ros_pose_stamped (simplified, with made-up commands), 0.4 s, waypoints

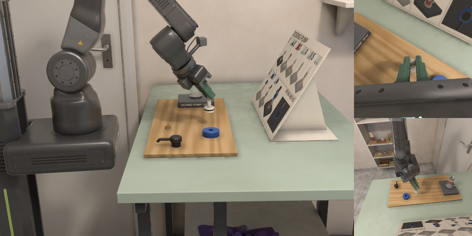R 457 33 116, 57 34 -75, 51 -86 0, 10. Camera 279 -1280 475, 6 95 -31, 100 -7 -3
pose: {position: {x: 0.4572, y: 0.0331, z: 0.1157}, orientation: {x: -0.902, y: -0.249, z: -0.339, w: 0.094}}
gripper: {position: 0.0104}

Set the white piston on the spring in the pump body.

pose: {position: {x: 0.4529, y: 0.0957, z: 0.1889}, orientation: {x: -0.867, y: -0.352, z: -0.326, w: 0.133}}
gripper: {position: 0.0000}
